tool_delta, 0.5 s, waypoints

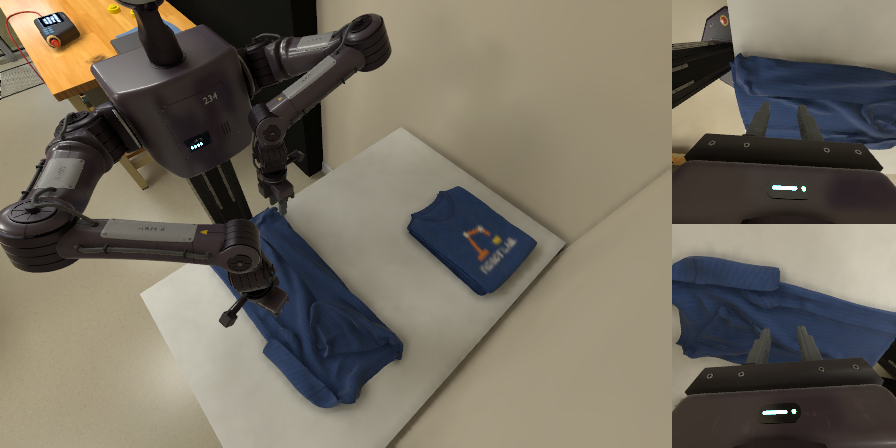R -164 770 248, 0 100 0, -87 0 49, 38. L -171 760 548, -7 100 -6, 66 0 -75, 39. Base. Camera 942, 0 84 54, 100 0 0

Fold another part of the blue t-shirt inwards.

R558450612500500512500 L500500500 B500500500
